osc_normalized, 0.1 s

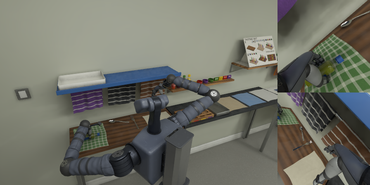R 354 -402 1134, 0 0 -100, 100 0 0, 96, tips 15 -12 123, 21 106 124, 4 106 125, -13 107 122, -28 104 102. L 625 117 873, 0 0 -100, -90 44 0, 38, tips 15 -19 124, 21 -71 125, 4 -72 125, -13 -72 122, -28 -82 109. Base. Camera -429 581 1816, 64 -62 -45, -70 -71 -1

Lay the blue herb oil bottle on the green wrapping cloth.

[0.000, 0.000, 0.000, 0.000, 0.000, 0.000, -1.00, 0.000, 0.000, 0.000, 0.000, 0.000, 0.000, 0.000, 0.000, 0.000, 0.000, 0.000, 0.000, 0.000, 0.000, 0.000, 0.001, 0.000, -0.007, 0.000, 0.000, 0.000, 0.52, 0.000, 0.000, 0.000, 0.000, 0.000, 0.000, 0.000, 0.000, 0.000, 0.000, 0.000, 0.000, 0.000, 0.000, 0.000, 0.000, 0.000, 0.000]
